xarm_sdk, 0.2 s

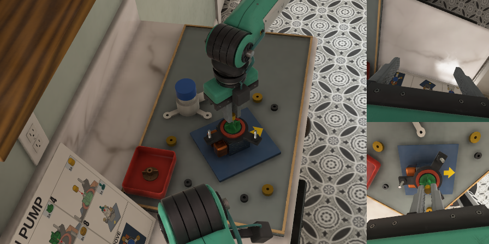R 550 -219 130, 0 0 -100, -76 -65 0, 13. L 574 184 210, 0 0 -100, 0 100 0, 110. Base. Camera 495 464 980, 15 -61 -78, -99 -11 -10
right.set_servo_cartesian([549.6, -219.1, 130.2, 180.0, 0.2, -49.3])
right.set_gripper_position(100)
left.set_servo_cartesian([573.6, 184.2, 209.9, 180.0, -0.1, -180.0])
left.set_gripper_position(850)
base.move(0.0, 0.0, 0.0)

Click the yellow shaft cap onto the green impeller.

right.set_servo_cartesian([549.8, -219.3, 126.3, 180.0, 0.2, -49.3])
right.set_gripper_position(0)
left.set_servo_cartesian([573.8, 184.3, 209.8, 180.0, -0.1, -180.0])
base.move(-0.1, 0.0, 0.0)
